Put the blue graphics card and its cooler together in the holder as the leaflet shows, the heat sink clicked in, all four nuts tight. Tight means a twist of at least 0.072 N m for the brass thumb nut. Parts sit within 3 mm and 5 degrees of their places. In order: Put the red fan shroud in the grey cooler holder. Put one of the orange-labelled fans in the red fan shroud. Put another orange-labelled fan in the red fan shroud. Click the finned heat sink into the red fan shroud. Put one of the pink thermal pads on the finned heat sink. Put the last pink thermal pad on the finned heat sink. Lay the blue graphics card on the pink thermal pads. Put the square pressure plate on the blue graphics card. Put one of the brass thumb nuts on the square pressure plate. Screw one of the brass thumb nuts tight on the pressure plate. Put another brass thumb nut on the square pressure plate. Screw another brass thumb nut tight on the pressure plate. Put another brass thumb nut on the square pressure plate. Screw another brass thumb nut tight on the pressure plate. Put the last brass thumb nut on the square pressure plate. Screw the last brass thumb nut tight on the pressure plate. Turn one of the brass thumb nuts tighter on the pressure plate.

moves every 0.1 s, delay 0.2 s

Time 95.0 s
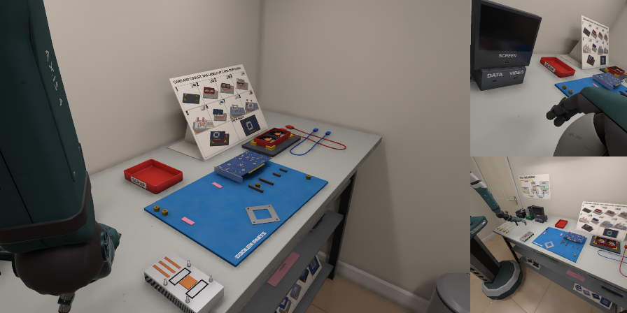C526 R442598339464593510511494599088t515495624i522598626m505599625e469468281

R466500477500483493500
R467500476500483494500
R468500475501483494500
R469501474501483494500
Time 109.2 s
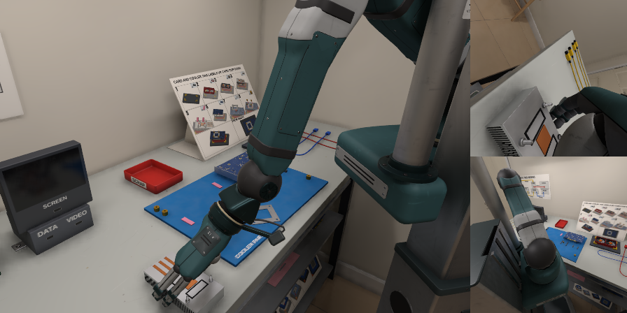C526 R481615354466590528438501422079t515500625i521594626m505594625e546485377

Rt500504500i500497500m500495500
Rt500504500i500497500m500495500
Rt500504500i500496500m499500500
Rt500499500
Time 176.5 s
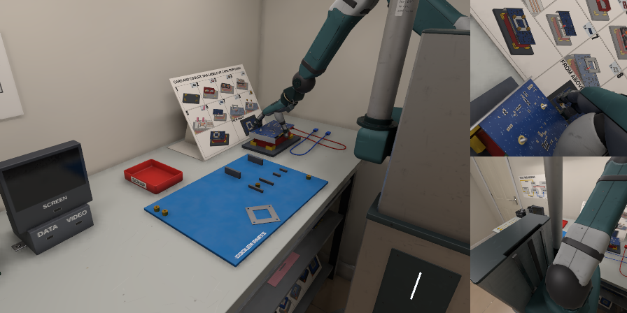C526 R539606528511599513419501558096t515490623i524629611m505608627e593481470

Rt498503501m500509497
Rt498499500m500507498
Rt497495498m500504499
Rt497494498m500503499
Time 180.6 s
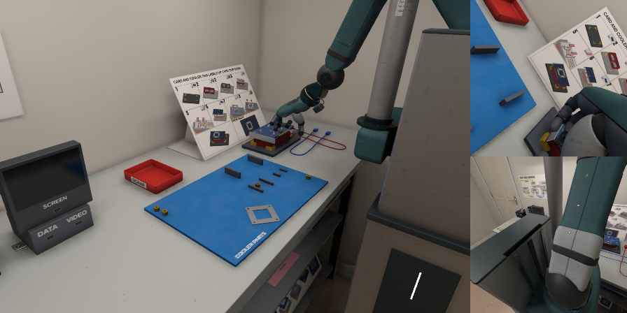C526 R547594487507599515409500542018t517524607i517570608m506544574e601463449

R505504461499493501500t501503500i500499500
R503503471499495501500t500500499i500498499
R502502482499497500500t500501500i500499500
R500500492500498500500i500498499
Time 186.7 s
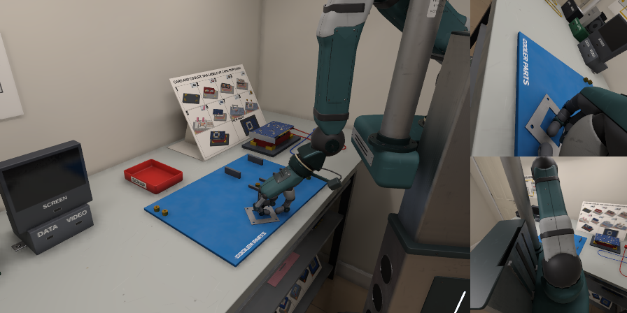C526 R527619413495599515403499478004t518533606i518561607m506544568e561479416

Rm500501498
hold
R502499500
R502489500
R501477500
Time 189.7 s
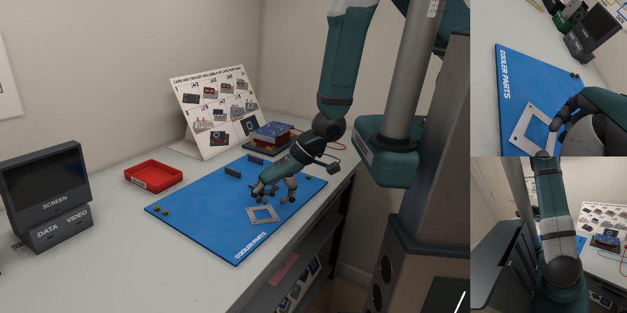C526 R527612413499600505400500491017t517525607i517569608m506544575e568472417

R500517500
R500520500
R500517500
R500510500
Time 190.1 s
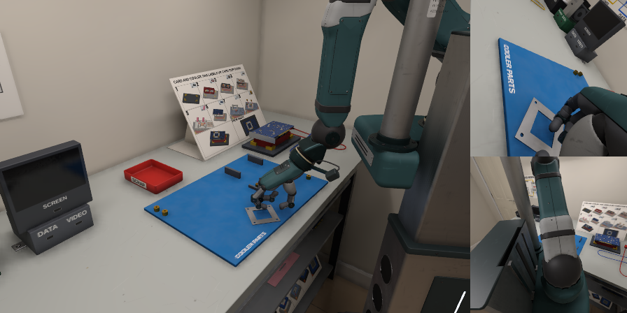C526 R527616413498600505400499491017t517525607i517569608m506544575e565475417

hold
hold
Rt500502501i500498501
Rt500505500i500496501
hold
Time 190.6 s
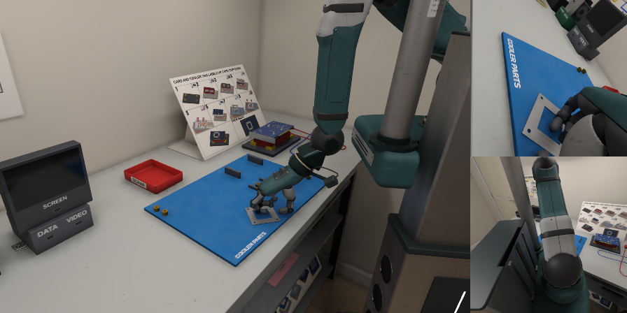C526 R527619413498600505400499491017t517525606i517569607m506544575e561479417

Ri501495500
Ri501495500
hold
Rt500496500i500496500
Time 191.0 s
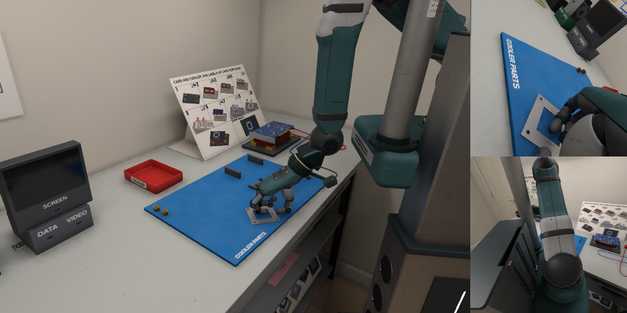C526 R527619413498600505400498492012t517529606i517567607m506544575e561479417

R502502500i500496501
Ri500496501
Ri500496501
Ri500495501
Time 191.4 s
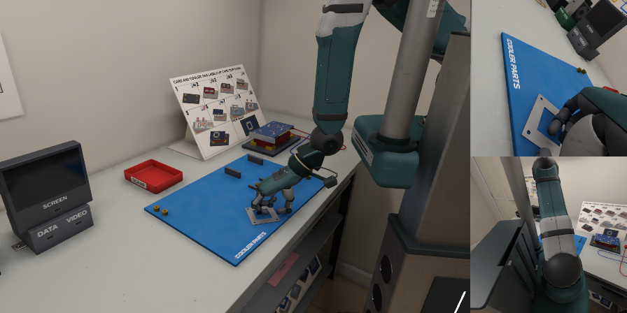C526 R527619413498600505400498491012t517527606i518563607m506544575e561479417

hold
Ri500495500
Rt500502500i500498499m500500499
Rt501504499i501497498m500500497
hold
Rt500503500m500500497
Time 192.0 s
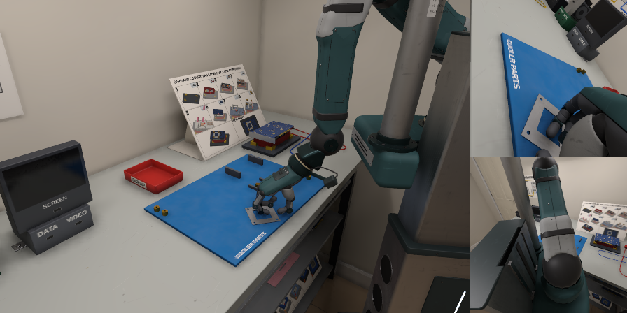C526 R527619413498600505400498491011t517526606i518559607m506544574e561479417

Rt500502500i500498500m500500497
Ri500498500m500500497
Rt500502500i500497500m500500497
Rm500500497
Rm500500497
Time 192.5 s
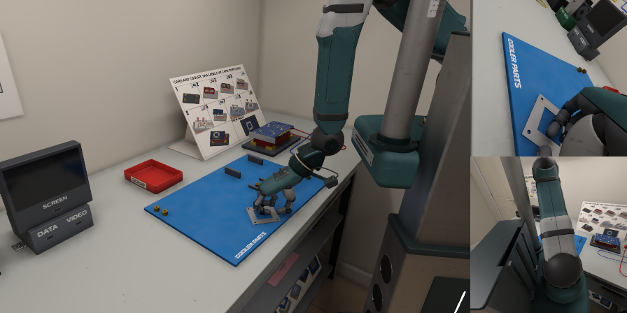C526 R527620413498600505400498491006t517530605i519558606m507544570e561479417

R500499501
R500495501m500501498
R500490500t501502499i501496499
R501487500t500502499i501495498
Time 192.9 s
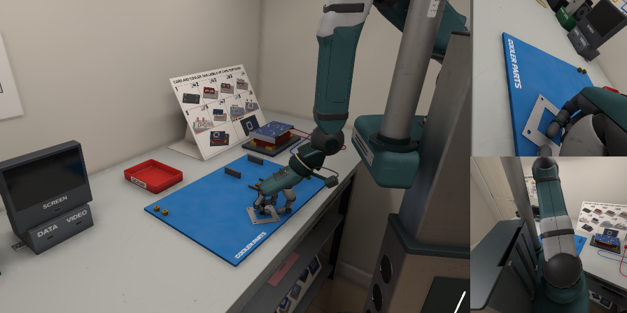C526 R527619413498600505400499491006t517531606i518558607m507544566e561479417

R501481500t500502500i500497500m500500499
R500474500t500499501i500501502m500499502
R500477500t500504501i500497502m500499510
hold
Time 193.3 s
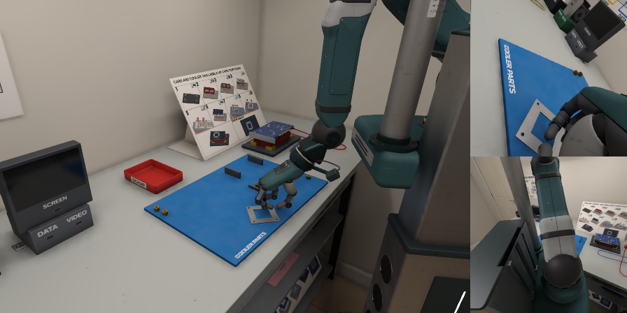C526 R527614413498600505400499491002t518533605i519554606m507545565e566474417

hold
R499500500t500504500
Rt500504500
hold
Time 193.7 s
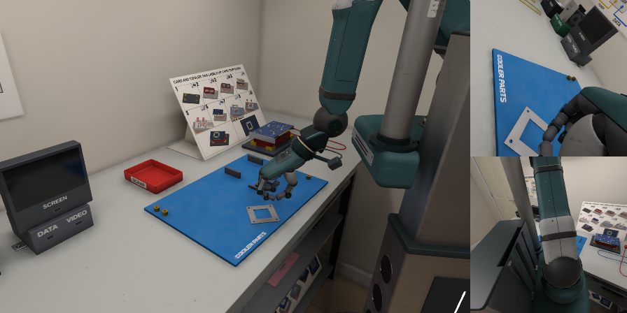C526 R527608413498600505400499491000t518536606i519551608m507544574e571469417

Rt500504500
R500502500t500491500i499513500
R501505500501499500500t499488500i498517500
R501507500501498500500t499487501
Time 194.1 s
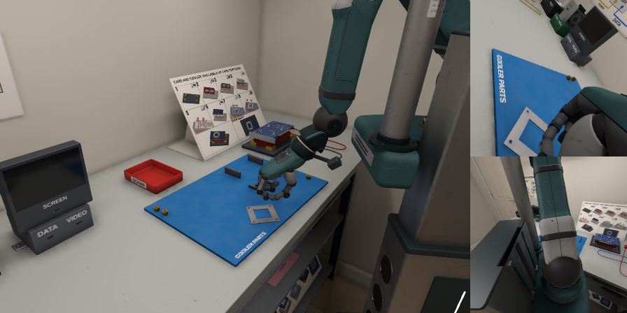C526 R527608413498600505400499491000t518539607i519552608m507544575e571469417

R501508500501498500500i499507499
R501507500501499500500t500497499
Rt500499499
hold
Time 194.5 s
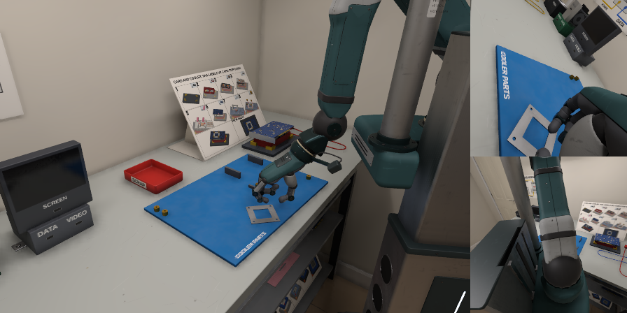C526 R527611413498600507401499489014t517527607i517568608m507544575e569471417

hold
R501508500
R501517500500499500500
R500520500
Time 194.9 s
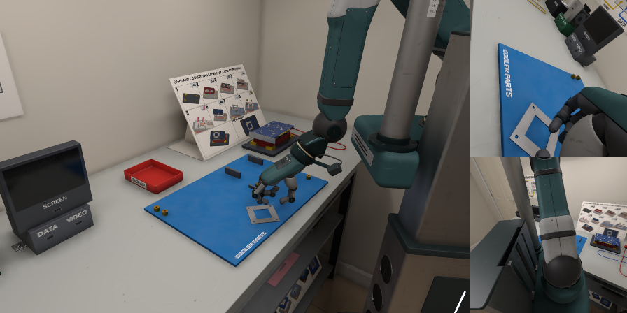C526 R528612413498600507401499489015t517526606i517568607m507544575e568472417

R500517500
R500510500500500500500
R501504500
Ri500500501
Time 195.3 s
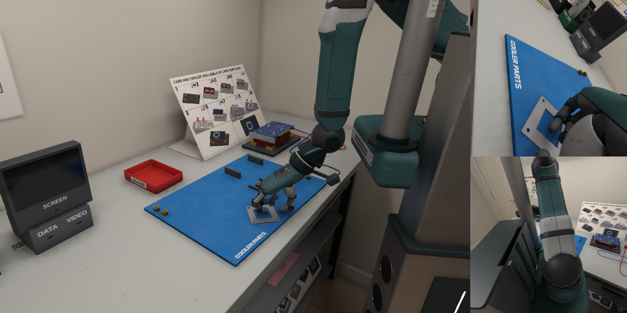C526 R528619413498600507401499488015t517526606i517568607m507544575e562478417

hold
Rt501505500i500496501
hold
Ri501496501
Ri500495500
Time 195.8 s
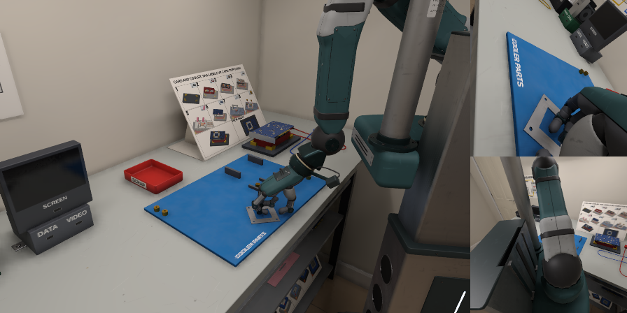C526 R528619413498600507401499488013t517528606i517567607m507544575e562479417

Rt500501500i501495500
Rt500501500i501495500
Rt500496500i501496500
Ri500496500
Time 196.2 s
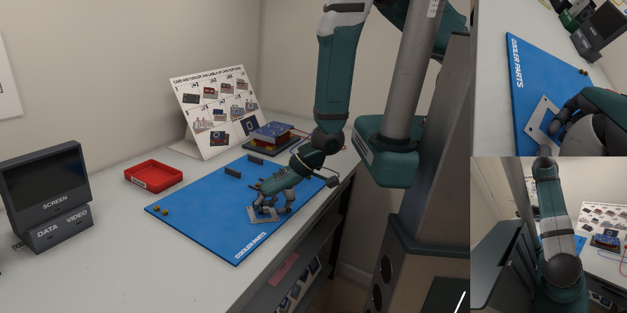C526 R527619413498600507401499488007t518531606i518563607m507544575e562479417

Ri500496500
Ri500496501
Rt500501500i500500501m500500499
Rt500504499i500498499m500500497
Rt500505499
Ri500497499m500500497
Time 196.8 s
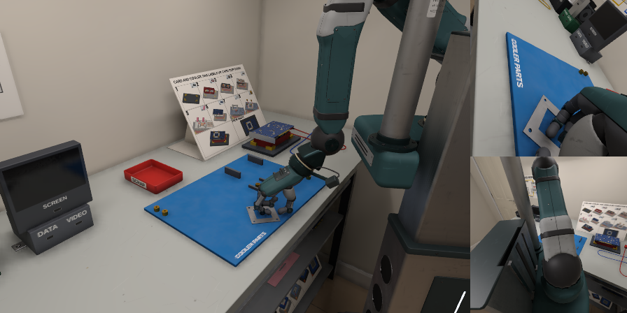C526 R527619413498600507401499488009t518528606i518559608m507544574e562479417

Rm500500497
Rt500502499i500496499m500500497
Rt500502499i501496499m500500497
Rm500500497
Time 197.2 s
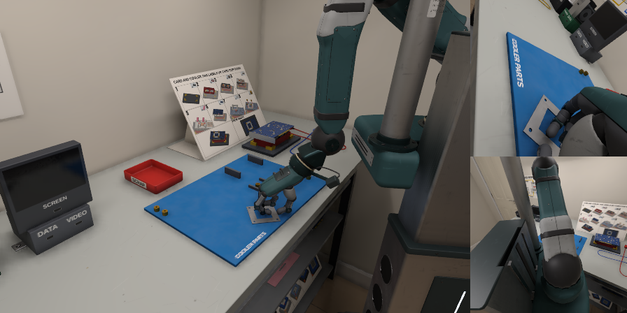C526 R528619413498600507401499488005t518532606i518559607m507544570e562479417

Rm500500497
hold
Rm500501498
hold
hold
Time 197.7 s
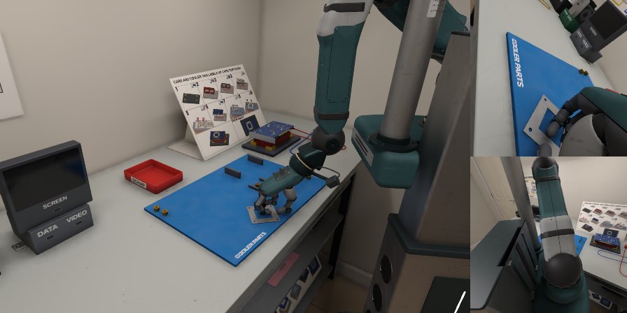C526 R528619413498600507401499488005t518532606i519559607m507544566e562479417

hold
hold
Rt500503498i500495498m500500499
Rm500500498
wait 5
R501497500
R501493500
R500489501
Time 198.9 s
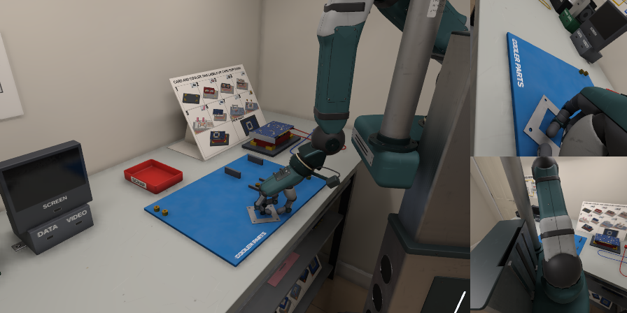C526 R528619413498600507401499488005t518532606i518559608m507545563e562479417

R500486501
R500479500
R500472500
R500466500
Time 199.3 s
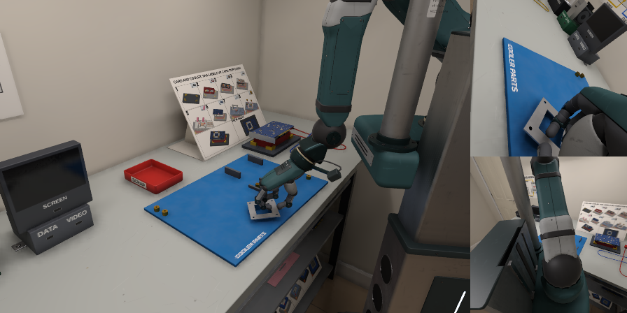C526 R528614413498600507401499488005t518533606i518560608m507545563e565475417

R499463501i501493497
R494466507501501500500
R486472516501503500500
R476484528501506501500
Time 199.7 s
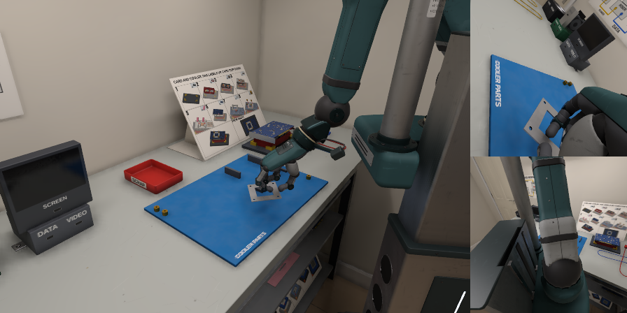C526 R528600414498600508401499488004t518533606i518560609m507545563e578464417

R468495538502507501500
R464501544503507501500
R463502546503507501500
R463502547503506501500t499501499
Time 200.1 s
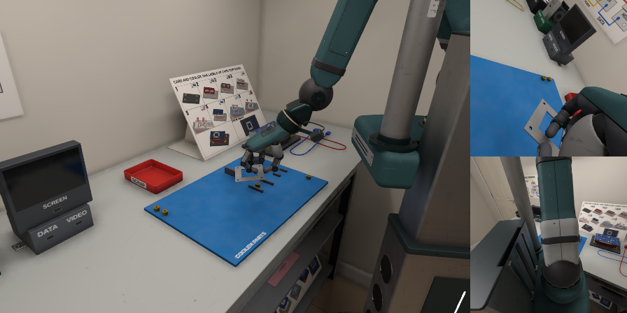C526 R517595426498600510400498496004t518533606i518559609m507545563e582461421

R464502546503505501500
R465502545503505501500
R467501542503504501500
R474501534502503501500
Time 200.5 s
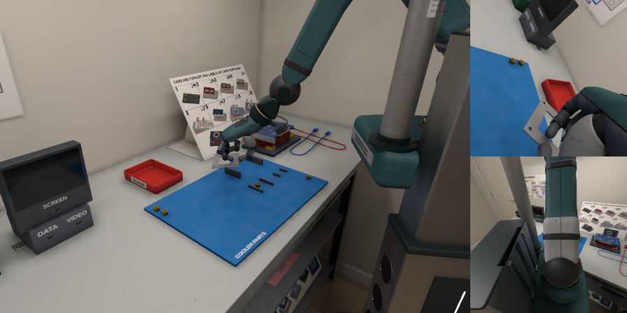C526 R501596444499599513400498505005t518532606i518559609m507545563e575467429

R481501525502502501500
R490500514
hold
hold
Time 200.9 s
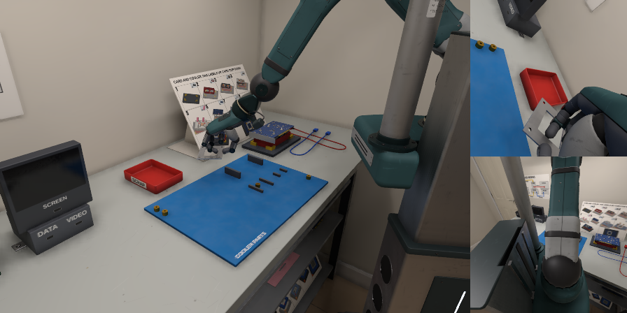C526 R491596456499599516400497509005t518532606i518559609m507545563e570472434

hold
R501499501500501502500i501494496
R501499502500501504500
R501498503501501504500
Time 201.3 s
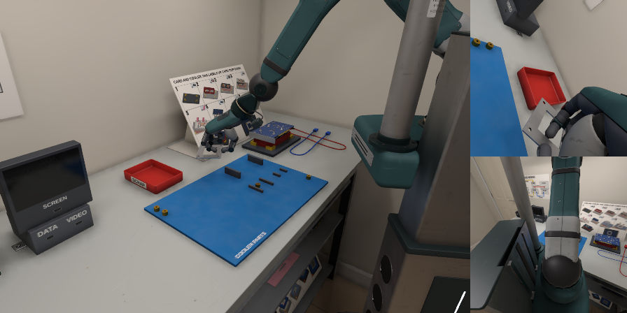C526 R491596457498599517400497509005t518532606i518559609m507545563e570473435

R501499502501501504500
hold
hold
R500499500
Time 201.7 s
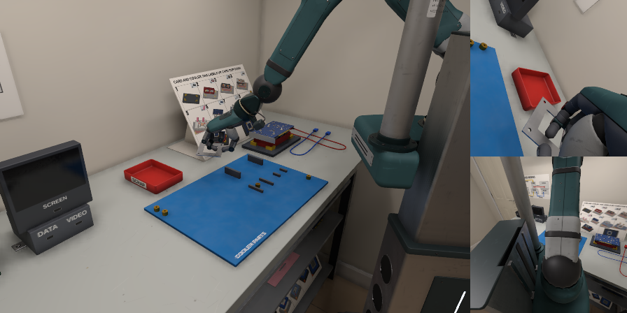C526 R491596458493598517401491510005t518532607i518559608m507545563e570473435

hold
B500500499
B500500493
B500500480
R501500501 B500500464
B500500450
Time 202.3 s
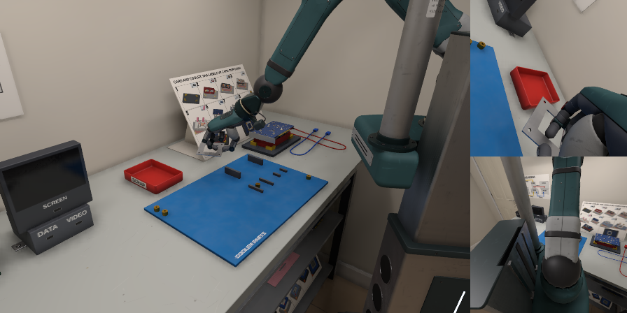C526 R492596460493598518401491512005t518532607i518559608m507545563e570473436

R501500501 B500500439
B500500431
R501499501499501500500 B500500426
B500500424
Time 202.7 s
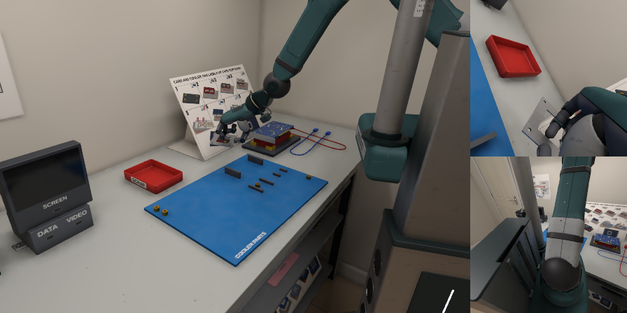C526 R502596479496598519404491526005t518532607i518559608m507545563e575473443

R500499500500500500500 B500500424
B500500428
R500500500 B500500436
B500500447
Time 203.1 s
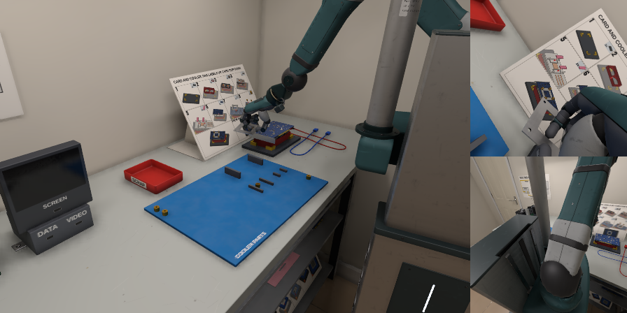C526 R522596504500598518412491547005t518532607i518559608m507545563e585472453

B500500459
R500500499 B500500473
R499500499 B501500487
R499499499 B507500497
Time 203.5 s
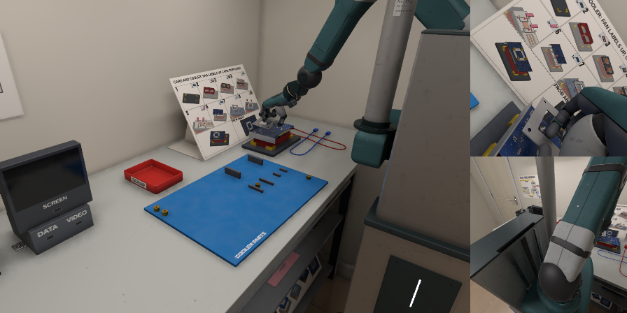C526 R537596518503598518420491559005t518532607i518559608m507545563e593473459

B516500501
R501500501 B521500501
B516500500
hold
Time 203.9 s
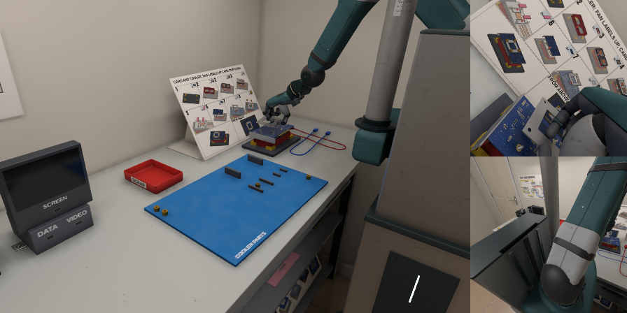C526 R541596522503598518421491560005t518532607i518559608m507545563e596472461

hold
hold
hold
hold
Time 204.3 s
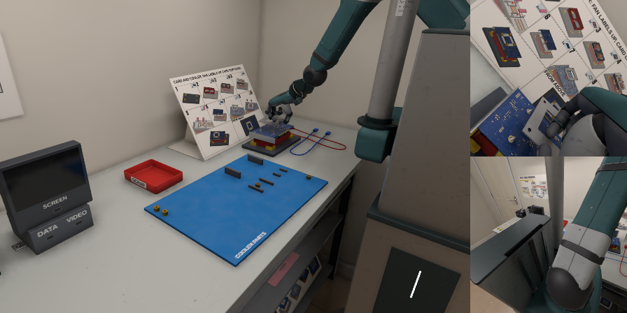C526 R542596524503598518421491560005t518532607i518559608m507545563e599473465

hold
R500502499498500499500
R500505500496501497500
R500508501496501497500
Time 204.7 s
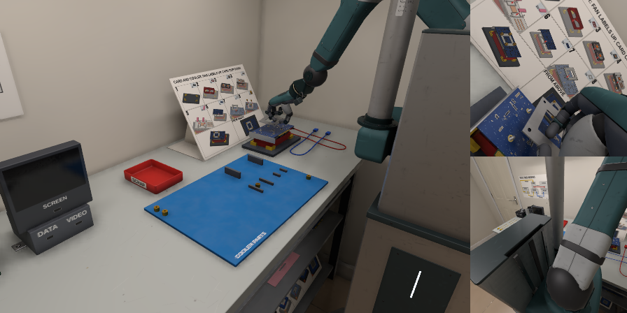C526 R542596525503598518421491560005t518532607i518559608m507545563e599473465

R499510500497501498500
R500511500498500499500
R500510500499500499500
R501507500
